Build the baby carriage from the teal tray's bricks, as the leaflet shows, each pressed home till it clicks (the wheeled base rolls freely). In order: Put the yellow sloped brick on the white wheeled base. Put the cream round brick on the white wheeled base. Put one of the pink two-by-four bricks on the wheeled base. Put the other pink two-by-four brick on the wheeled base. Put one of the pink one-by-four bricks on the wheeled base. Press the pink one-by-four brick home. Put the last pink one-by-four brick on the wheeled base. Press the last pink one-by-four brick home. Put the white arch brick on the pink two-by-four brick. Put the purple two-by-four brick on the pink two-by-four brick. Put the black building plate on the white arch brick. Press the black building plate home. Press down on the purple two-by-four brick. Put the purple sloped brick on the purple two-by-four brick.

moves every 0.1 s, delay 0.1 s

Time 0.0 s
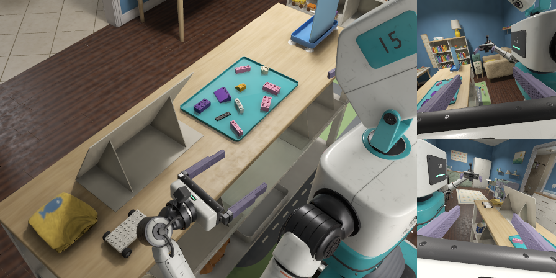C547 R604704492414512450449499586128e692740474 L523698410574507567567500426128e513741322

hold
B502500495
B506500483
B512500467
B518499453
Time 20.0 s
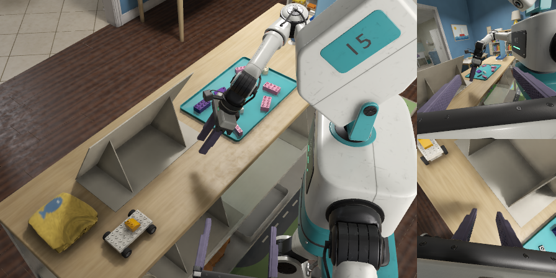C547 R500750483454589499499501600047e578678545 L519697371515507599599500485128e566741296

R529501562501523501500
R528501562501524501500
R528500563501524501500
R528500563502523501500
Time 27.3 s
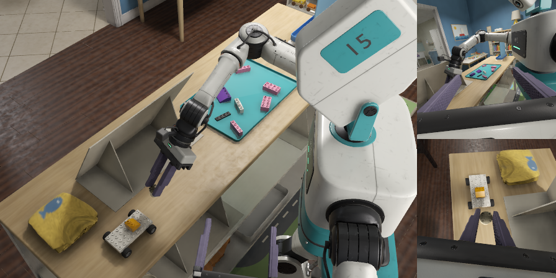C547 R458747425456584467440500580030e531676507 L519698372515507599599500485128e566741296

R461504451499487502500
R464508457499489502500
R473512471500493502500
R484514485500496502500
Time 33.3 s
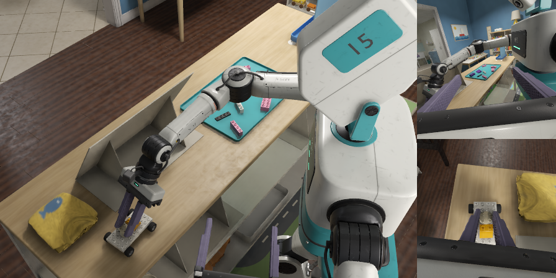C547 R442761406461583460428499569030e522692483 L520697372515507599599500485128e566741296

R501509501
R501504500500500499500
R500501499500500500510
R499500499
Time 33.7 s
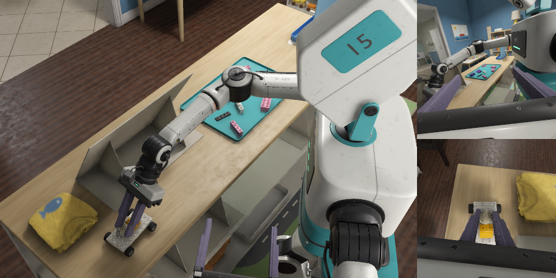C547 R442761406461583460428500569030e522692484 L519698371515507599599500485128e566741296

hold
R500500500
hold
hold
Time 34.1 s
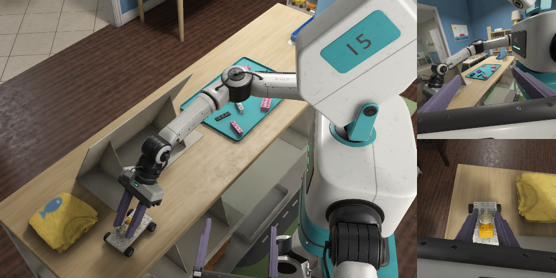C547 R442761406461583460428500569040e522692484 L519697371515507599599500485128e566741296

hold
R501489502
R504479506
R516476521500503500500
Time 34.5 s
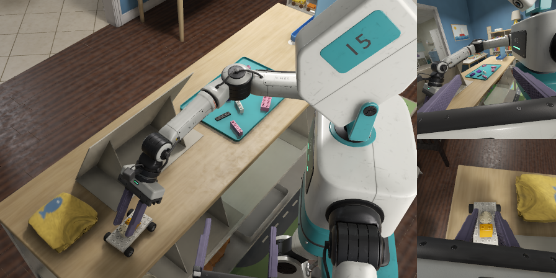C547 R443756407461583460428499569040e523689486 L519697371515507599599500485128e566741296

R529480537500505499500e514473548
R536487547500507499500
R539495550501508498539
R541500551501509498500
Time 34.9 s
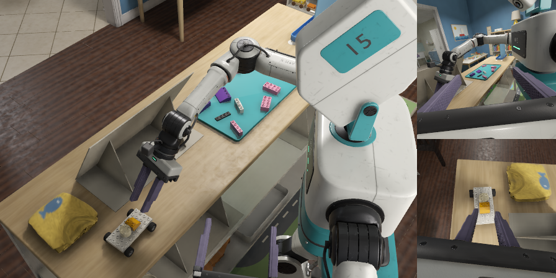C547 R457750425457583464435499576040e531679508 L519697371515507599599500485128e566741296

R541501553501510498500
R541502553501511497500
R541502553501511497500e539493541
R541502553501512498500e542494537
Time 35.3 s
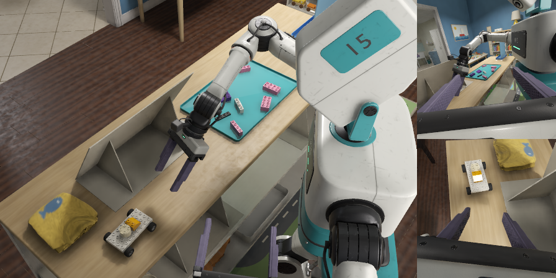C547 R475750448454584472448500586079e547675527 L519697371515507599599500485128e566741296

R541501553501513498500
R541502553501513497500
R541502553502513497500
R541502553502513497500
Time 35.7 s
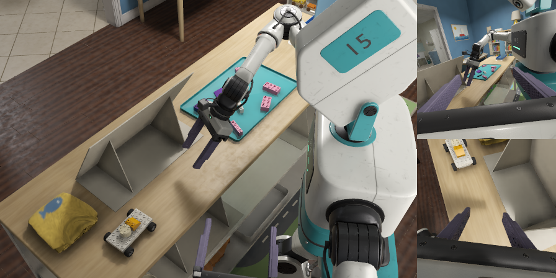C547 R493750471451585482466500594079e569677542 L519697371515507599599500485128e566741296

R541501554501514497500
R541501554501514497500
R542502553501513497500
R542502553500513497500
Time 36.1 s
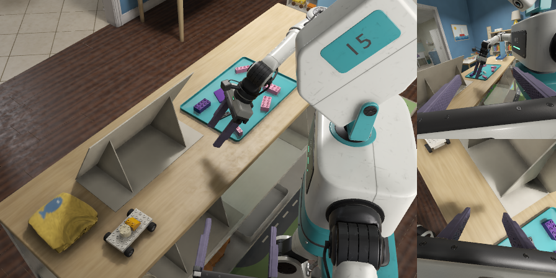C547 R511750493451587493485500599079e599685549 L519697371515507599599500485128e566741296

R542501554500513498500
R542501554501513498500e571531481
R542502553501513497500e565531475
R541502553500512497500e558527470
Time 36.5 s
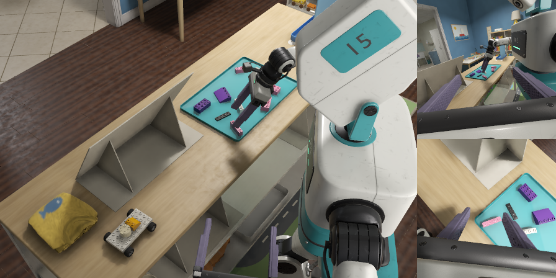C547 R529750516452588502505500600079e631698541 L519697371515507599599500485128e566741296

R543502554500511497500e552522466
R543504553501510498500e543517465
R541508552501510498500e535512468
R537516547500508498500e528508472
